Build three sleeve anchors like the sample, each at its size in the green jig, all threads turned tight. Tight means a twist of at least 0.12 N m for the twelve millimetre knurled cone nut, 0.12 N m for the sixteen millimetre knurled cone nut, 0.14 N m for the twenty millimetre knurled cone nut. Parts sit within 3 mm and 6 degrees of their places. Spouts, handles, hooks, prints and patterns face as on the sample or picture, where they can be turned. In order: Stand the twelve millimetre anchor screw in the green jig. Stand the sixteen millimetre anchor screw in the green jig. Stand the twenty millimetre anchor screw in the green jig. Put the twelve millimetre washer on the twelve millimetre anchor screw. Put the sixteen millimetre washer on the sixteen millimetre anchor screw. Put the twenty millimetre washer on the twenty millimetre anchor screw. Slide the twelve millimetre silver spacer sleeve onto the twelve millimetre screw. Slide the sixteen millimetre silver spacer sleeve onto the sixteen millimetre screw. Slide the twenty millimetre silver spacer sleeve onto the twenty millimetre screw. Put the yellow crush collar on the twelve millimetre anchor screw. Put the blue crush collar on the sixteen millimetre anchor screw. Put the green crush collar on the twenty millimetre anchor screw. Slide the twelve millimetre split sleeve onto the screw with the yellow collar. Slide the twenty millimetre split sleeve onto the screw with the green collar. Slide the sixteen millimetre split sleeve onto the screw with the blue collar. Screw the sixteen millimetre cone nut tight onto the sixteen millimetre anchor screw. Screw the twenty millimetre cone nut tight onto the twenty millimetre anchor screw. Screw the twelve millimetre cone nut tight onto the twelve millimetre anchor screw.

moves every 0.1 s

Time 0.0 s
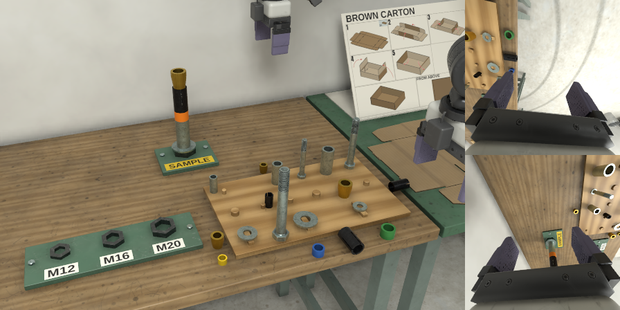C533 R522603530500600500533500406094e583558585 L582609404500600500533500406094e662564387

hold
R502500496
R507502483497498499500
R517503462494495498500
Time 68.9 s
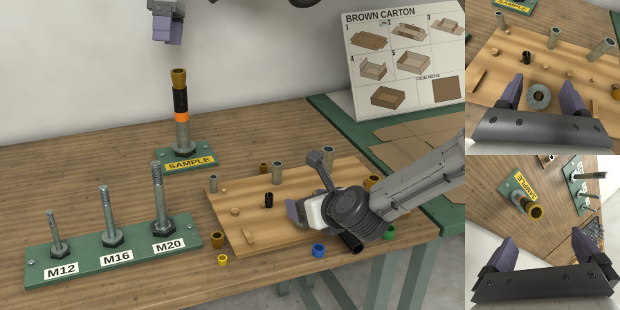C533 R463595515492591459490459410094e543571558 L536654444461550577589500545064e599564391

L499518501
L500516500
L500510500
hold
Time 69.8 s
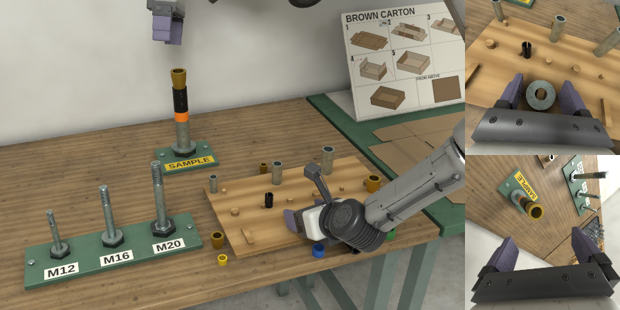C533 R463595515492591459490459410094e543571558 L536660444461550577589500545062e596568395

hold
hold
hold
hold
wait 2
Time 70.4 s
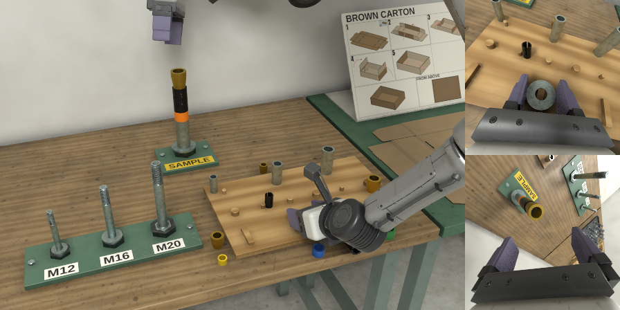C533 R463595515492591459490459410094e543571558 L536660444461550577589500545048e595568395

L498489500
L494478500
L482470498
L468466498
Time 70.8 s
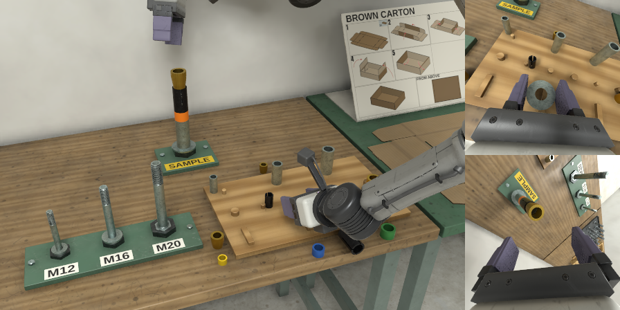C533 R463595515492591459490459410094e543571558 L530650444461550577589500545048e597565389

L459465498
L458466497
L458466497
L457466498
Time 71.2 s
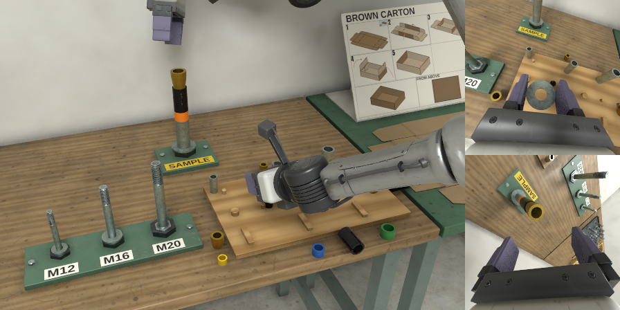C533 R463595515492591459490459410094e543571558 L512635443461550577589500545048e587563374

L456467498
L457467497
L456468497
L455471498
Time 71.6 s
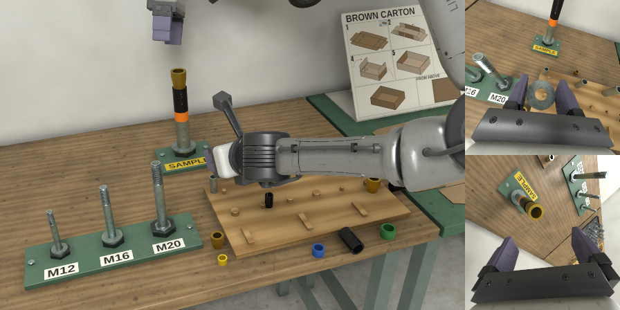C533 R463595515492591459490459410094e543571558 L493621441461550577589500545048e573563364

L451475498
L450480497
L448488496
L451497497
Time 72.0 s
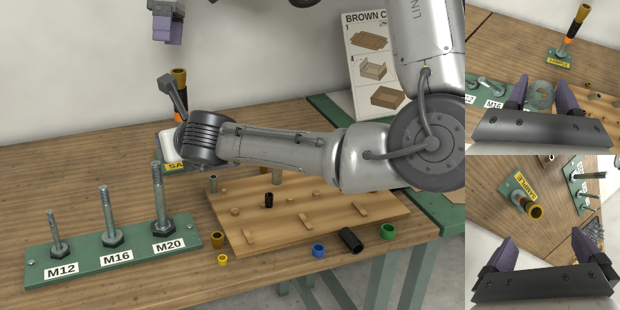C533 R463595515492591459490459410094e543571558 L471614440461550578589500545048e558567363

L464506498
L480512499
L493510499
hold
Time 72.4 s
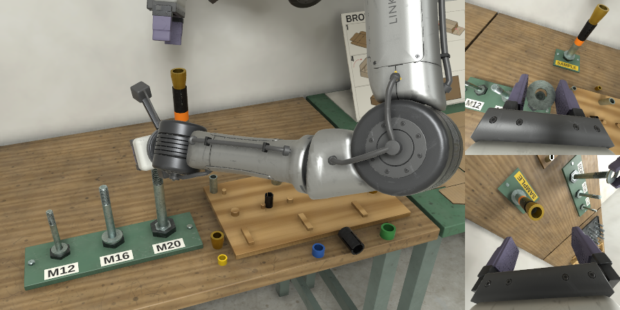C533 R463595515492591459490459410094e543571558 L463618439461550578589500545048e549571365

hold
hold
hold
L501506500
L501511500
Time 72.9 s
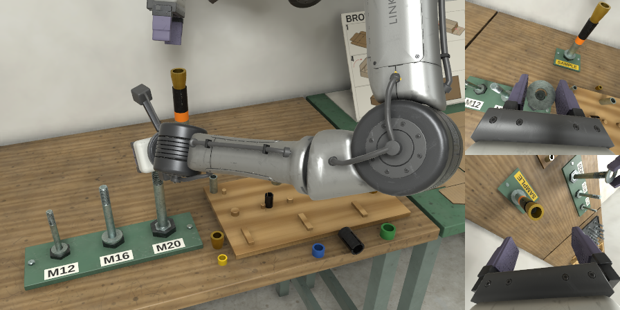C533 R463595515492591459490459410094e543571558 L464620439461550577589500545048e549571365

L501512501
L500512500
L499518500
L500526500
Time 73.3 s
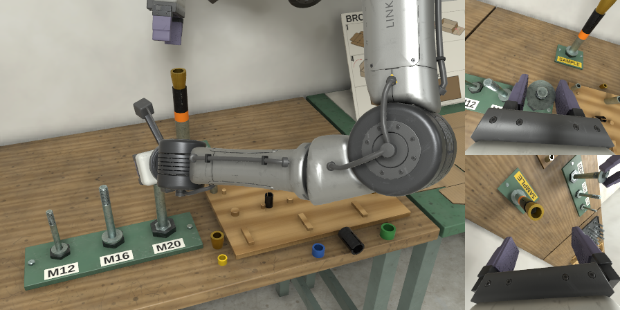C533 R463595515492591459490459410094e543571558 L463627440461550578589500545048e549573368

L500532500
L500535499
L500536500
L500536500
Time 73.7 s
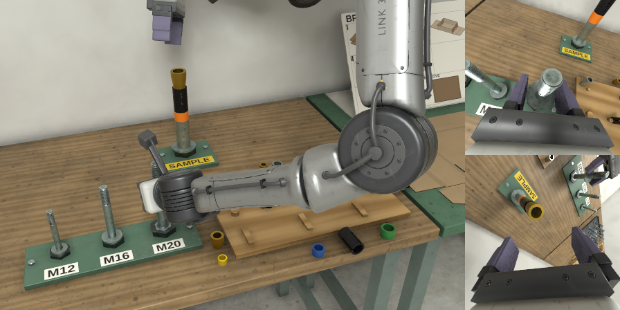C533 R463595515492591459490459410094e543571558 L464642440461549578589500545048e548578377

L500536500
L500535500
L500529500
L500522500499500499512
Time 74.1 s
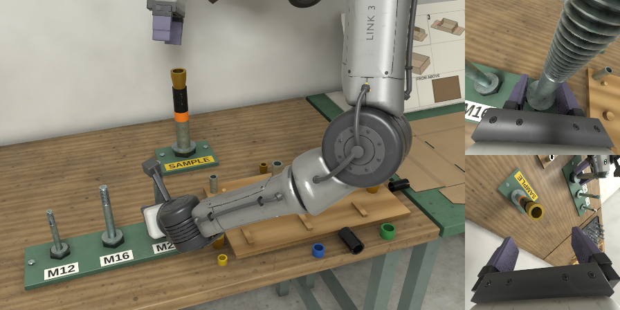C533 R463595515492591459490459410094e543571558 L464654440461549578589500545048e545582387

L500513499
L500505499500500500500
hold
hold
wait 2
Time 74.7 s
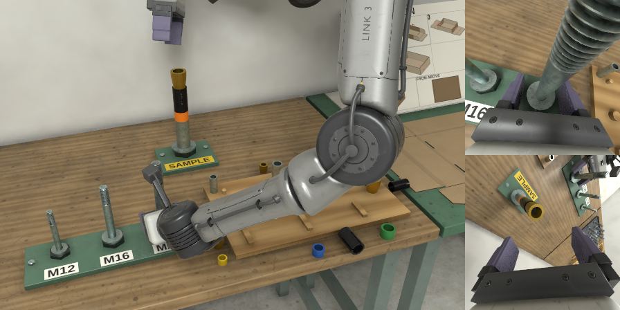C533 R463595515492591459490459410094e543571558 L464658440461550578589500545060e544583389

hold
L504495493
L508489484
L515483474
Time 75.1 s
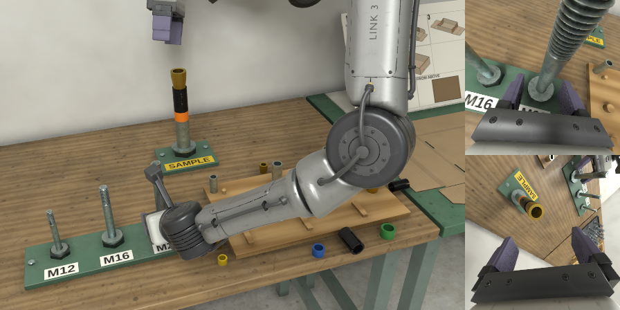C533 R463595515492591459490458410094e543571558 L466654435461550577589500545060e546582386

L522479472
L532480485499499499500
L539485504497497498472
L539491522496496498500
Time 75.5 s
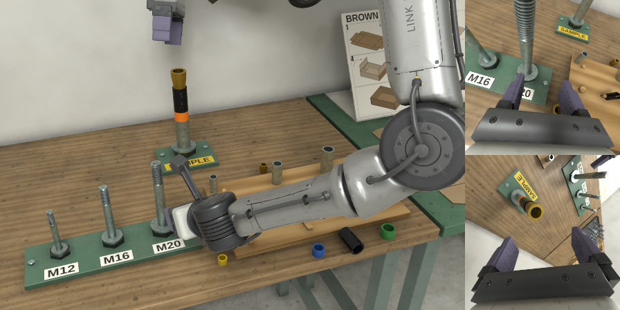C533 R463595515492591459490458410094e543571558 L480647432460554575588500547060e560576376

L534495533495495498500
L524496541495495497500
L515496546495495497500e517508525
L505496548495495497500e522516548
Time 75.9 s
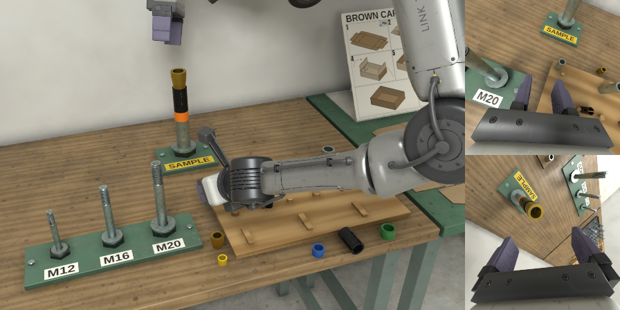C533 R463595514492591459490458410094e543571558 L489645449457561567584500554033e569575380

L500498549495495497500
L495498548495495497500
L494499544496496497500
L496506531497497498500
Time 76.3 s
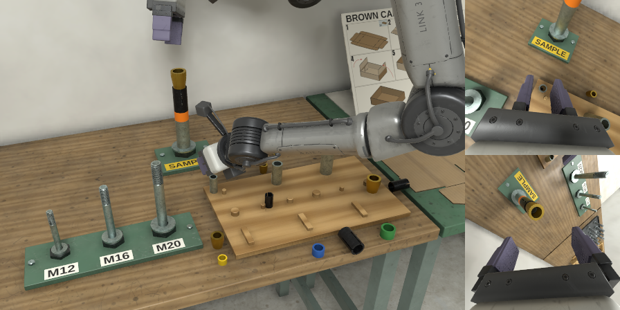C533 R463595515492591459490459409094e543572558 L487645470456566561581500559032e576582407

L498512515
L500509505
hold
hold
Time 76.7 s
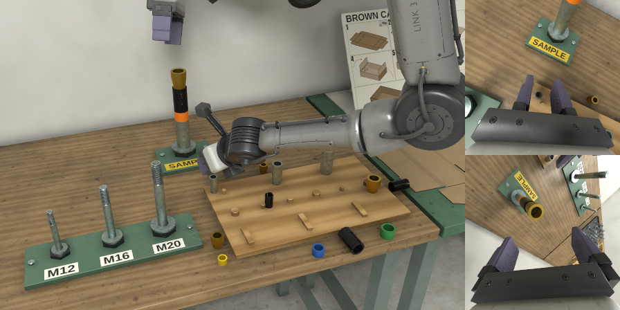C533 R463595515492591459490459410094e543572558 L487648472455567559580500560032e575583412

hold
hold
hold
L500510499
L500519498
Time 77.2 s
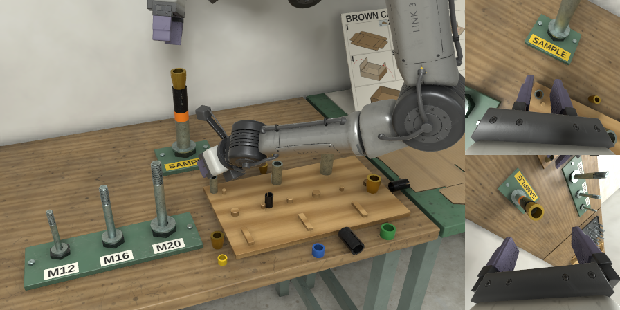C533 R463595515492591459490459410094e543572558 L487651472455567559580500560032e574583412

L499522498
L499519499
L500511500
L501504500
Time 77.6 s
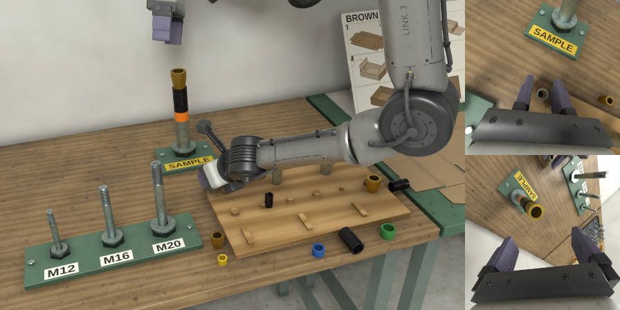C533 R463595515492591459490459410094e543572558 L487657471455567560580500560032e570584410

hold
L500500500500500500477
hold
hold
hold
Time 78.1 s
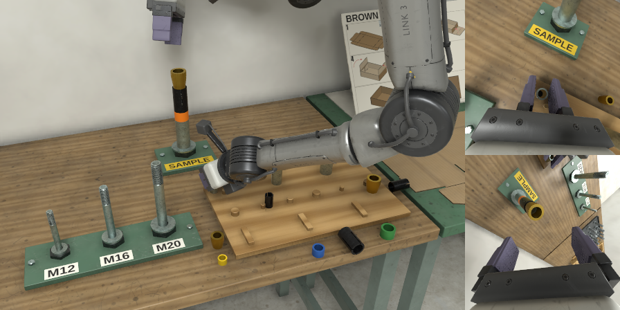C533 R463595515492591459490459410094e543572558 L487657471455567559580500560020e570584410

hold
hold
hold
hold
L500490501
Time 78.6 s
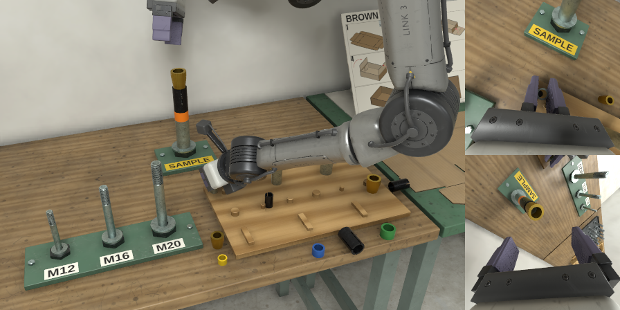C533 R463595515492591459490459410094e543572558 L487657471456567559580500560017e570584410

L499478500
L496466497e514495500
L491457494
L481456487
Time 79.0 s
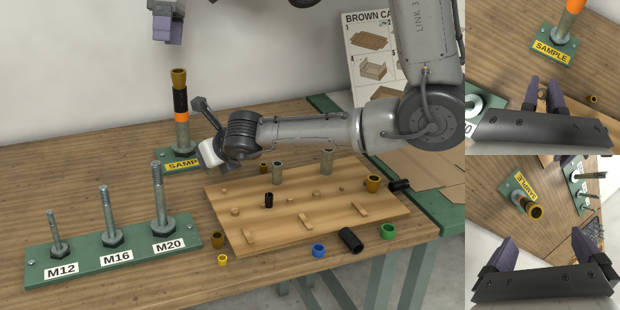C533 R463595515492591459490458410094e543571558 L484641469456567559580500560017e575582411

L473461483
L466467478
L463472476
L461477475
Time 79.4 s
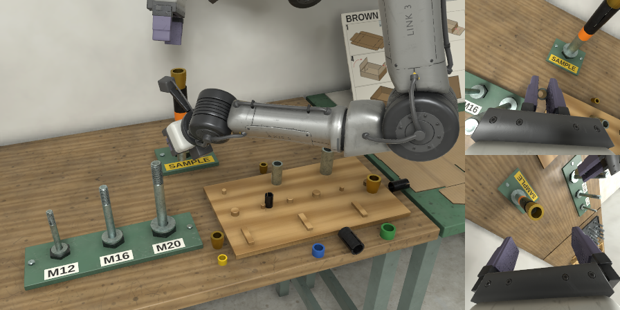C533 R463595515492591459490459410094e543572558 L470627460456567559580500560017e569584407

L460481474e465505479
L458486473
L458490471
L457494471
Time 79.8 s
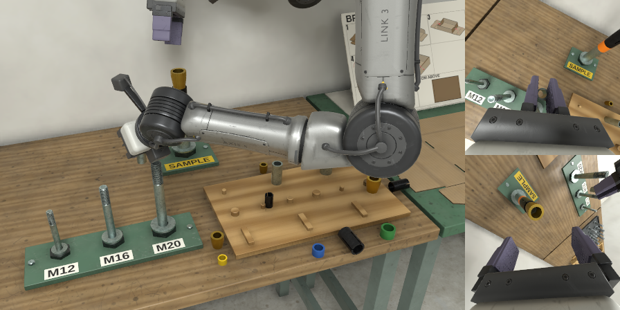C533 R463595515492591459490459410094e543572558 L452622448456567560580500560017e553586398

L457497471500500500500
L457499471
L457500471
L457500472
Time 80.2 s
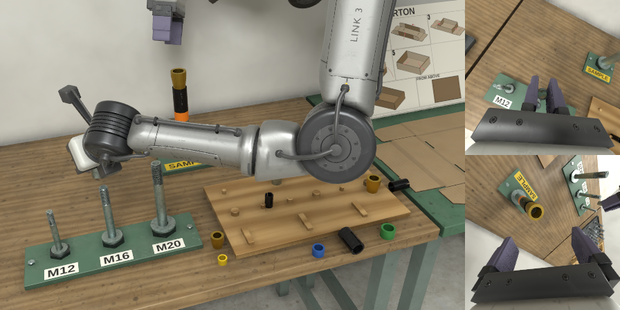C533 R463595515492591459490459410094e543572558 L433622435456567560580500559017e536584392

L457500472
L458503472
L463508474
L477515484
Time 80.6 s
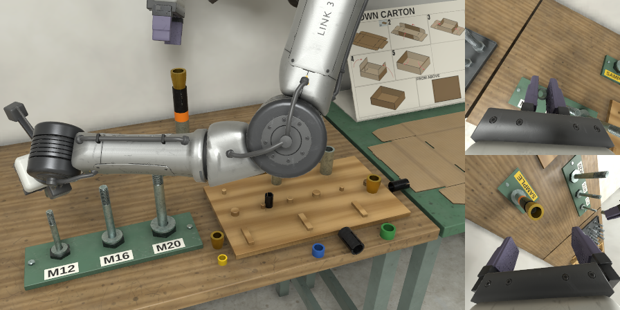C533 R463595515492591459490459410094e543572558 L418623425456567560580500559017e519581390

L491518494
L500513500
L501505500
hold
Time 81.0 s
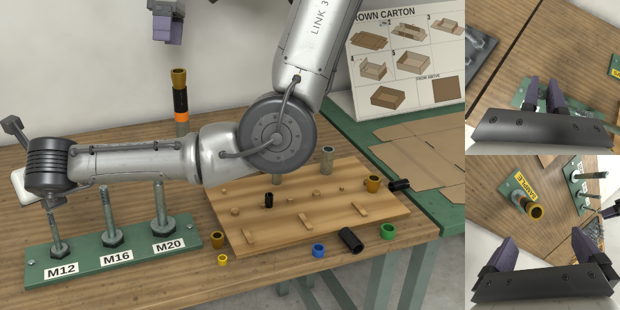C533 R463595515492591459490459410094e543572558 L416628423456567560580500560017e516580391

L500500500
hold
L501505501
L501510501
L501513501
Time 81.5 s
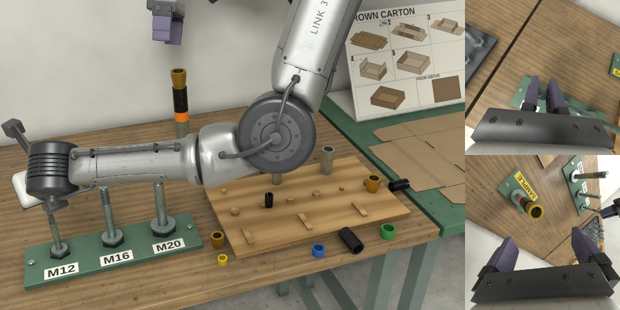C533 R463595515492591459490459410094e543572558 L416630423456567560580500560017e516580392

L500514500
L500521499
L500530500
L500535500
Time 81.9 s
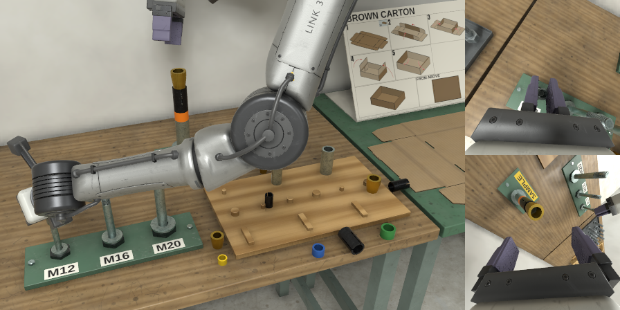C533 R463595515492591459490459410094e543572558 L416640423456567560580500559017e513580395

L500536500
L500531500
L500523500499500500512
L500513499
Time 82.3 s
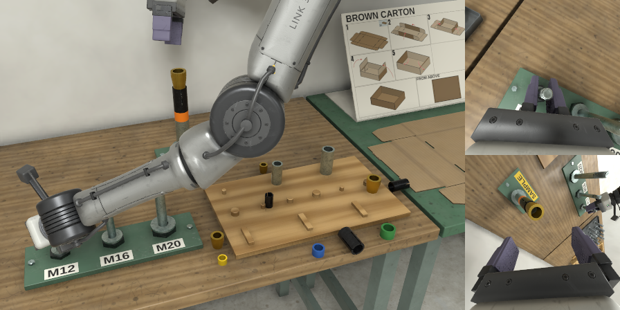C533 R463595515492591459490459410094e543572558 L416653423456567560580500559017e506579401

hold
hold
hold
hold
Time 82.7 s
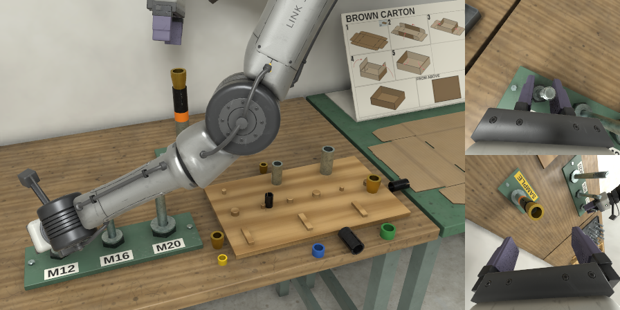C533 R463595515492591459490459410094e543572558 L416654423456567559580500559029e505579401

L504493494
L509485487
L517477478
L523471474
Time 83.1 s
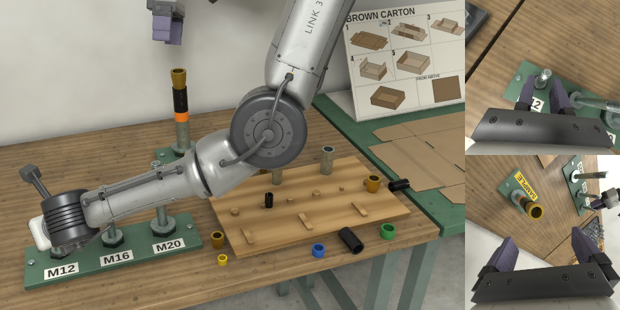C533 R463595515492591459490459410094e543572558 L421646416456567559580501560029e513581395

L532471478e545501467
L540476487501501500509e548500472
L546486501501504500500
L549495513501506500500
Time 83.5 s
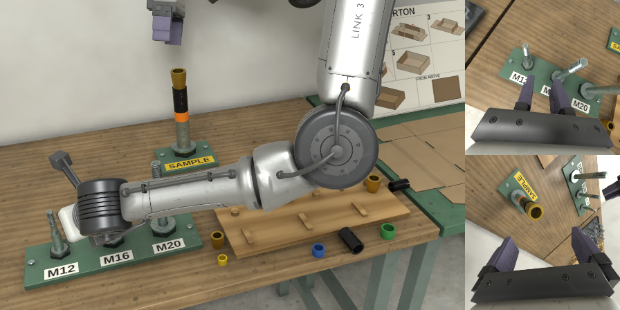C533 R463595515492591459490458410094e543571558 L439638413458567561582500557034e533581384

L550500520501508500500
L550502520500509500500
L550502520500509500500
L550502521500508500500
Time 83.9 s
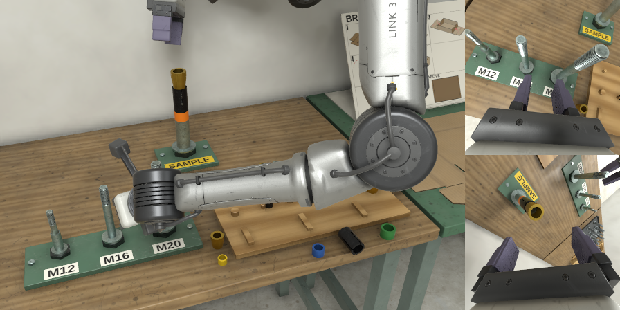C533 R463595515492591459490458410094e543571558 L460638422466567565589501546038e551580383

L548502523501508500500
L547502525501509499500
L545501527500509500500
L544502529500509500500
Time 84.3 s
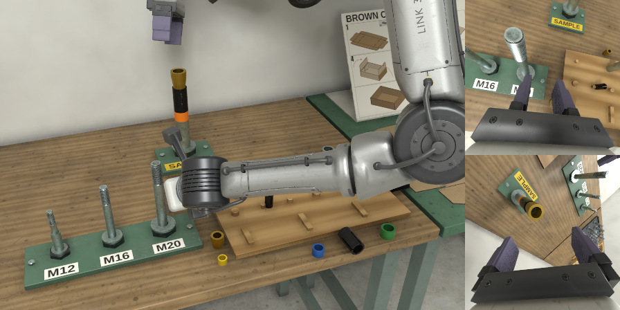C533 R463595515492591459490458410094e543571558 L478639432473567569593500536038e565578383

L542502533501509500500
L540501535500508500500
L538501537500508500500
L536502538500509499500
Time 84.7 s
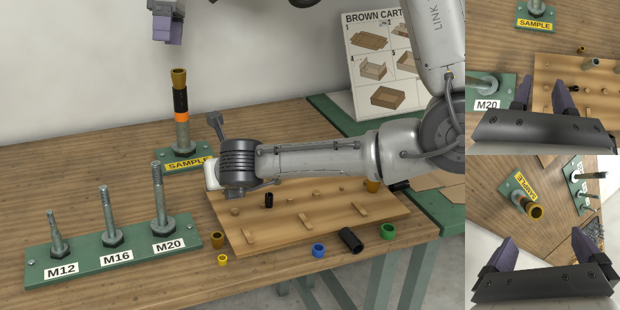C533 R463595515492591459490459410094e543571558 L498640449483567572597500522038e575577388

L534502540500509499500
L534501540501508500500
L535501540501508500500
L535502539500508500500
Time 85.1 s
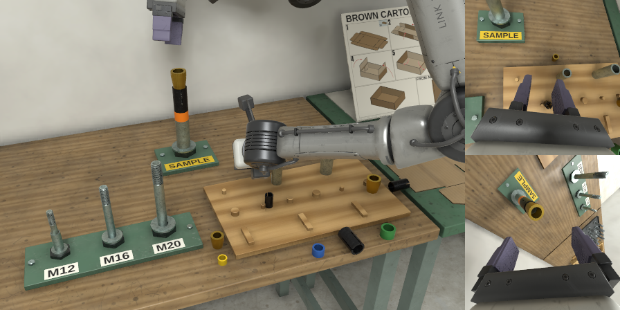C533 R463595515492591459490459410094e543571558 L513641466493567574600500510038e581577395

L533502539500508500500
L532503537500506500500
L523508526500503500500
L513513514
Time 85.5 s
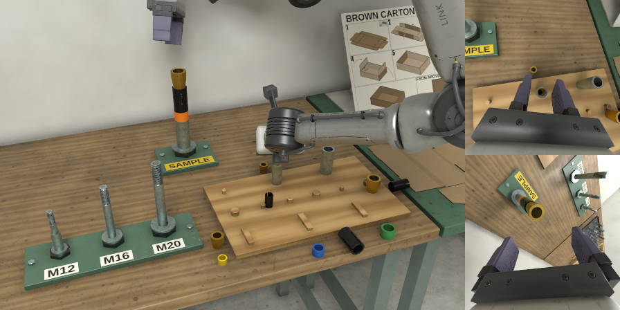C533 R463595515492591459490459410094e543571558 L524643480498567574600500503038e585576403

L504509504
hold
hold
L501510502
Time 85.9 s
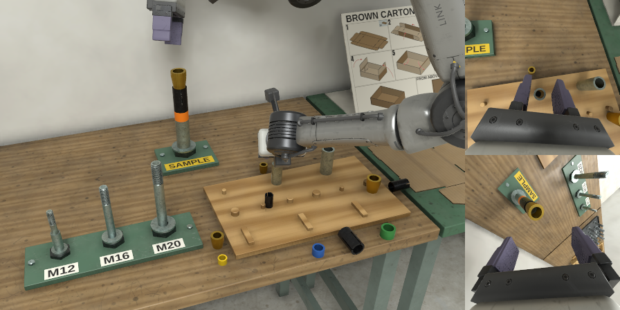C533 R463595515492591459490459410094e543571558 L525645480498567574600500503038e585577404

L503519504
L502521503
L501519500
L500512499
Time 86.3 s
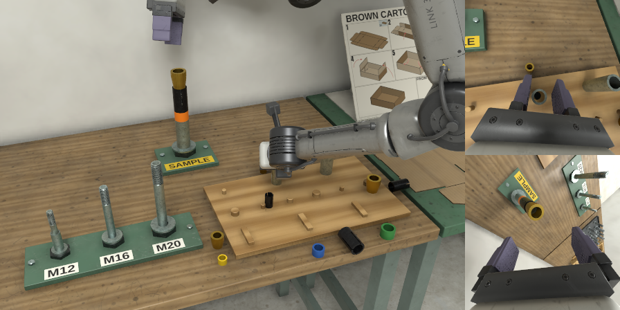C533 R463595515492591459490459410094e543571558 L526654481498567574600500503038e582579406

hold
hold
L500500500500500500477
hold
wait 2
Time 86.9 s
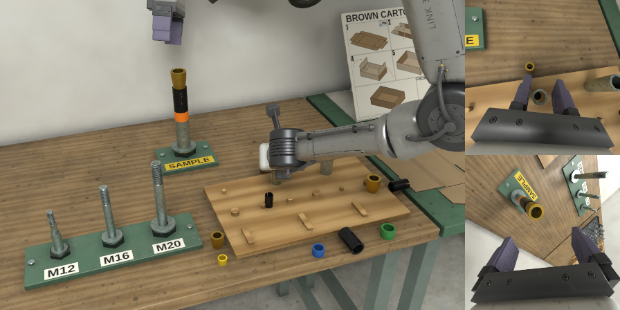C533 R463595515492591459490459410094e543571558 L525654482498567574600500503034e581579406

hold
hold
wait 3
L501501500500500499490
hold
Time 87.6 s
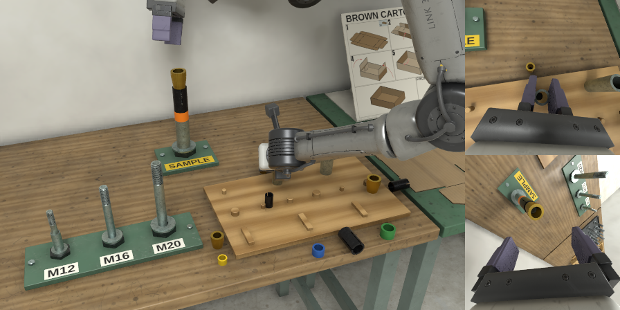C533 R463595515492591459490459410094e543571558 L525654482498567574600500503023e581579406

hold
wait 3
L501489500
L499477499
L491466494500500500500
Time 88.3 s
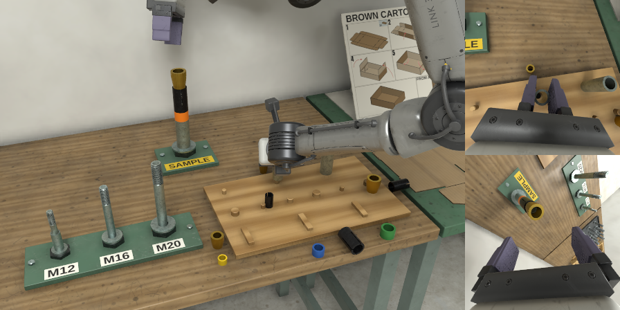C533 R463595515492591459490459410094e543571558 L525651481498567574600500503023e583578405

L479460488
L466463482
L460470478
L457474476
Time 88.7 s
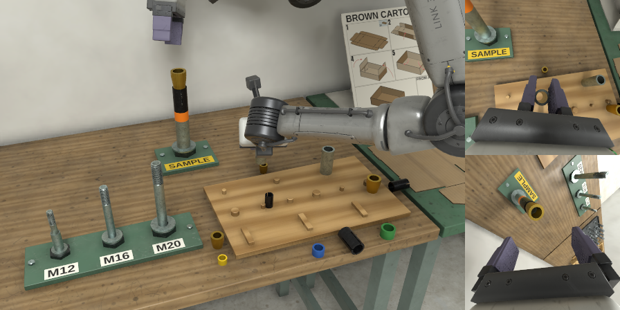C533 R463595515492591459490459410094e543571558 L513634474498567574600500503023e580578399

L457475476
L456474477
L457474477
L457475476
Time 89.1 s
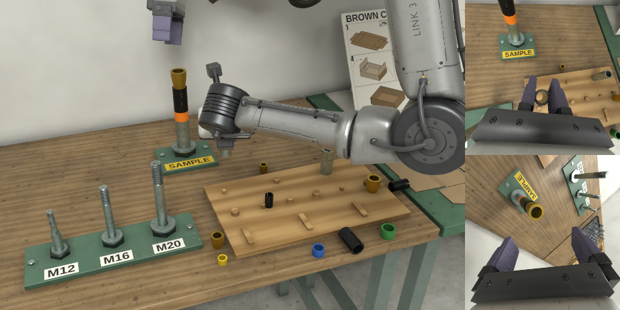C533 R463595515492591459490459410094e543571558 L496624465498567574600500503023e567581392

L457475476
L457476476
L456479475
L455483474
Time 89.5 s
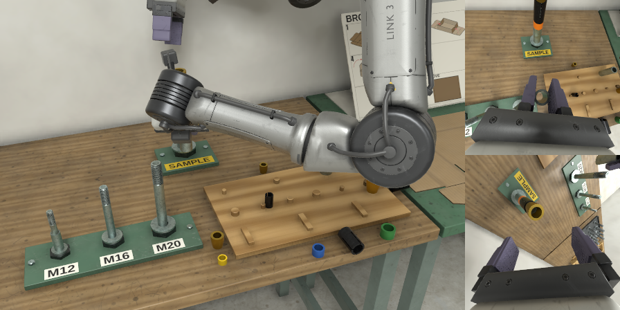C533 R463595515492591459490459410094e543571558 L475613453498567574600500503023e551582386

L453488474
L453495474
L453502474
L453508474
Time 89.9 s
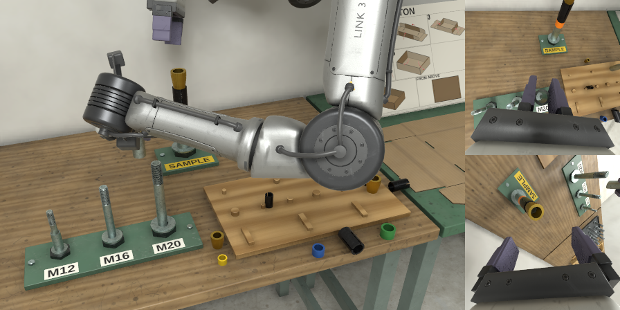C533 R463595515492591459490459410094e543571558 L455610441498567575600500503023e534580382

L457513475
L470516482
L484517491
L495512497
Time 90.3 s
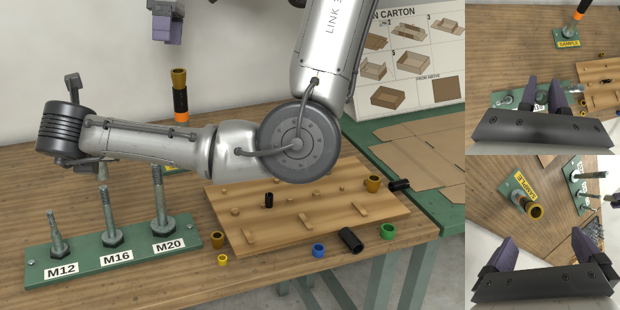C533 R463595515492591459490459410094e543571558 L441616433498567575600500503023e522579383

L499505500
hold
hold
hold
hold
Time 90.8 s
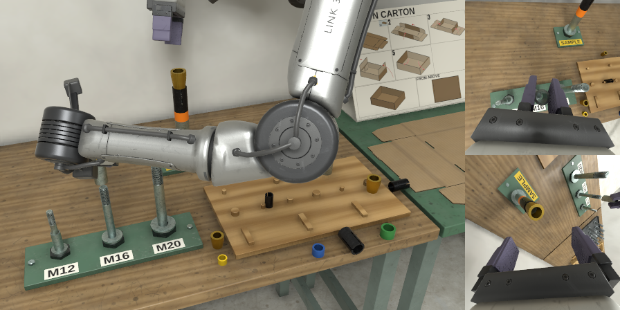C533 R463595515492591459490459410094e543571558 L441618433498567574600500503023e522579383

L500504500
L501509500
L501512500501500500500
L500514500
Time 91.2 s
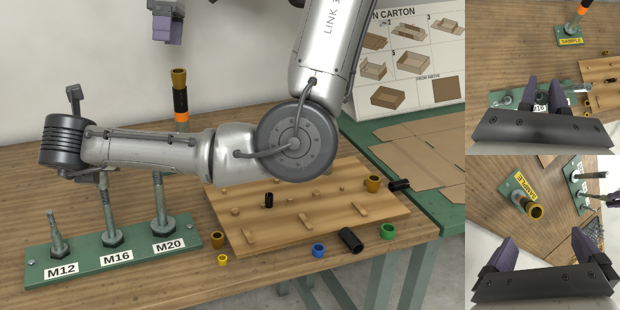C533 R463595515492591459490459410094e543571558 L441621433498566575600500503023e522579384

L499521500
L499529500
L500533500
L500535500
